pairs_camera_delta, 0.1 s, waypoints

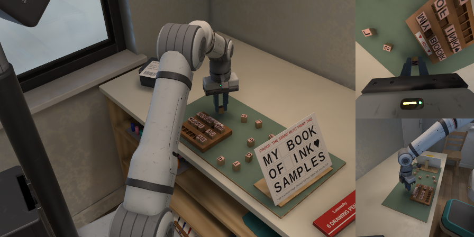R 149 -39 1350, 8 78 62, -98 16 -8, 18. Camera 876, -8 -78 -62

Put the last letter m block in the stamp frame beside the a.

position x=-22 y=+0 z=-32 rotation rx=+2.6 ry=+25.8 rz=+20.4 grip=-18
